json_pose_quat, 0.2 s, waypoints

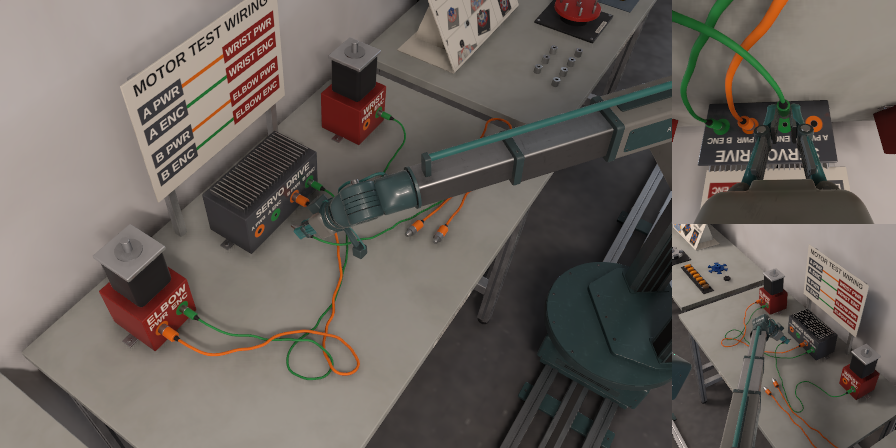R 940 91 60, 49 -39 -78, 62 78 0, 14. Base. Camera 920 973 1152, -3 -63 -77, -100 6 0
{"arm": {"position": [0.940, 0.091, 0.060], "rotation": [0.312, 0.310, 0.891, -0.108], "gripper": 0.014}, "base": [0.000, 0.000, 0.000]}

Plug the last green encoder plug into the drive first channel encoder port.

{"arm": {"position": [0.944, 0.087, 0.059], "rotation": [0.312, 0.309, 0.892, -0.107], "gripper": 0.000}}
